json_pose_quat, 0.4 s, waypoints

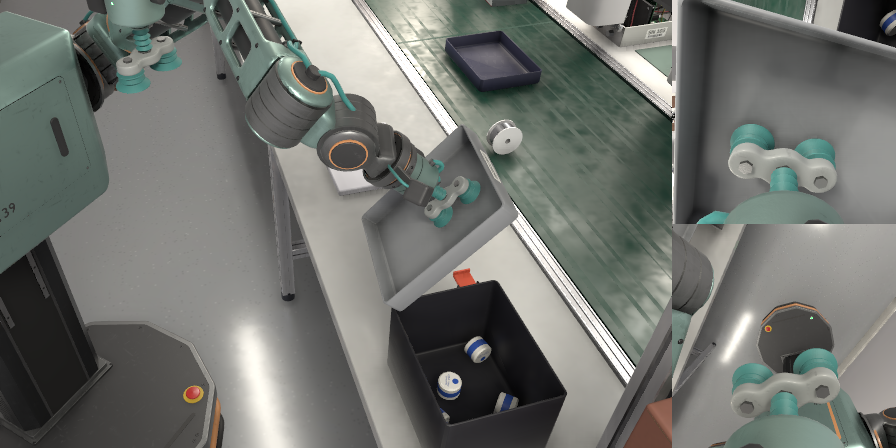R 457 -36 496, 0 0 -100, 0 -100 0, 40. L 723 182 272, 59 46 -66, -53 -40 -75, 0. Camera 909 -460 830, -36 64 -67, 87 49 0
{"right": {"position": [0.457, -0.036, 0.496], "rotation": [0.000, -1.000, 0.000, 0.000], "gripper": 0.040}, "left": {"position": [0.723, 0.182, 0.272], "rotation": [0.371, -0.816, 0.404, -0.180], "gripper": 0.000}}

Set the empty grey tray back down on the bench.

{"right": {"position": [0.457, -0.035, 0.496]}, "left": {"position": [0.643, 0.245, 0.226], "rotation": [0.230, -0.921, 0.305, -0.073]}}
